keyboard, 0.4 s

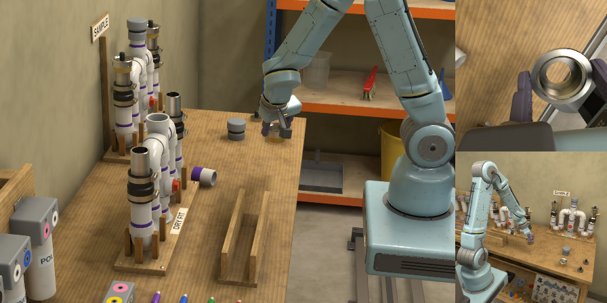R 122 766 1777, -12 92 37, 85 -10 51, 58. Base. Camera 903, 1 42 91, 100 -3 0

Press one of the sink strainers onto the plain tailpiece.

> a29 r36 s83 i1 q13 l3 x15
